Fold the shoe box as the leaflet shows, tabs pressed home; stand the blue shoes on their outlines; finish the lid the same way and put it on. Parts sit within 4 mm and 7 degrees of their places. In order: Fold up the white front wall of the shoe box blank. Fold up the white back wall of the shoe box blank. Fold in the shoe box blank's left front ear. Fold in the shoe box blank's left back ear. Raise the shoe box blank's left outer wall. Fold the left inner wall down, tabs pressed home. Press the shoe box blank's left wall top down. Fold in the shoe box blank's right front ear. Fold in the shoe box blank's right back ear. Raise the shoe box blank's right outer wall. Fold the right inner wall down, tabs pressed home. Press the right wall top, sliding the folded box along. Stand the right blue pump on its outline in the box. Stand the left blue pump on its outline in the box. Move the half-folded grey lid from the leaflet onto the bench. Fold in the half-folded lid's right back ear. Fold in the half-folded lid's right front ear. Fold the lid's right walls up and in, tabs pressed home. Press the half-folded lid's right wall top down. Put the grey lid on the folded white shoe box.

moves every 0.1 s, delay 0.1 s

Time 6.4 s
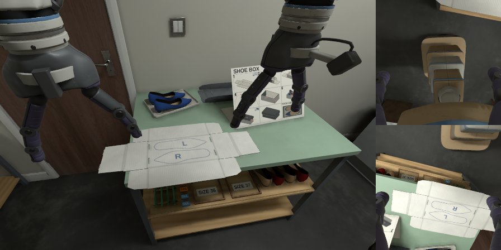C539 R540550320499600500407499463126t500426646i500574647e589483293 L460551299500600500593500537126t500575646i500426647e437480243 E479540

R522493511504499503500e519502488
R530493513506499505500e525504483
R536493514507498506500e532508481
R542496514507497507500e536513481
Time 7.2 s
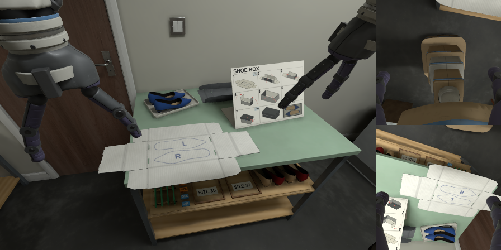C539 R567549331479597514412487455126t500426646i500574647e615493280 L460550300500600500593500537126t500575646i500426647e436480243 E479540

R527530505508484510500e535547491
R515537504508481510500e528551498
R501541504508477510500e521554506
R486542504510473509500e513554514
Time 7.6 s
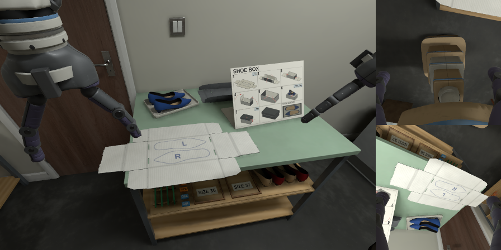C539 R578561335460590517427480435126t500426646i500574647e629513277 L460550300500600500593500537126t500575646i500426647e436480243 E479540

R471542503512468508500e505552522
R460538502513466507500e497546529
R451534500514464506500e489543533
R447527498516463504500e483535537
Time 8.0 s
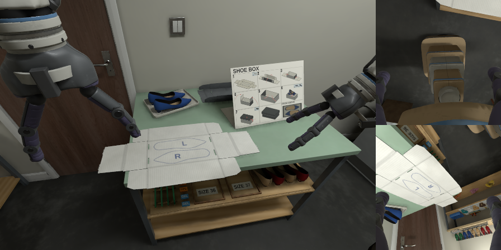C539 R567578336443582508465485408126t500426646i500574647e632535285 L460550300500600500593500537126t500575646i500426647e435480243 E479540

R445522495517462502500e477525539
R448515494518463500500e473514539
R452512492518465499500e472507536
R458509491518467498500e473499531
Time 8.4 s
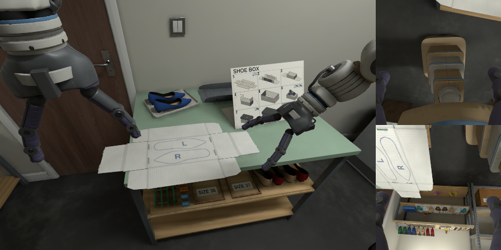C539 R545589335439579494519507402126t500426646i500574647e623546300 L460551299500600500593500537126t500575646i500426647e436480243 E479540

R464507491517470497500e473495528
R471505493515474497500e475494523
R478504494513478497500e479492519
R484502495511482497500e483491515
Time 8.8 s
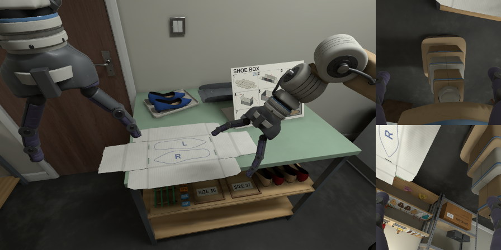C539 R530593331446583488559527424126t500426646i500574647e612544312 L460550299500600500593500537126t500575646i500426647e436480243 E479540

R489500496508487497500e486492510
R493500497505492498500
R497499498502497499500
R499499498501499500500
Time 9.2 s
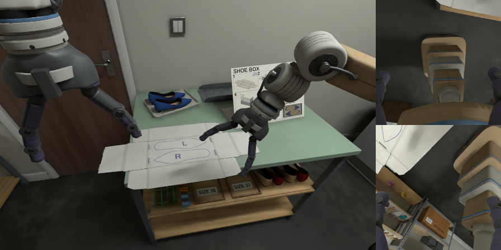C539 R525594330452587487574533441126t500426646i500574647e606541316 L460551299500600500593500537126t500575646i500426647e436480243 E479540

hold
hold
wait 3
R499497498
R499497497
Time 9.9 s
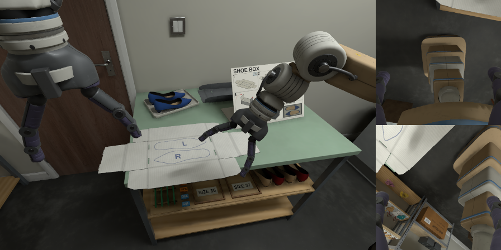C539 R525594330452587488575533442126t500426646i500574647e606541316 L460551299500600500593500537126t500575646i500426647e436480243 E479540

hold
hold
hold
B502499499
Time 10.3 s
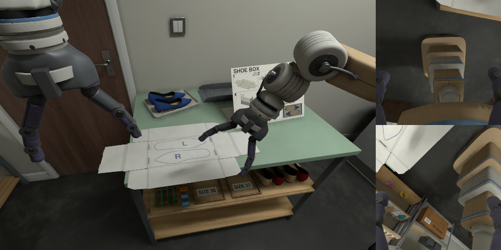C539 R525594330452587488575533442126t500426646i500574647e606541316 L460551299500600500593500537126t500575646i500426647e436480243 E479540

B508496495
B516491489
B524487483
B531483479
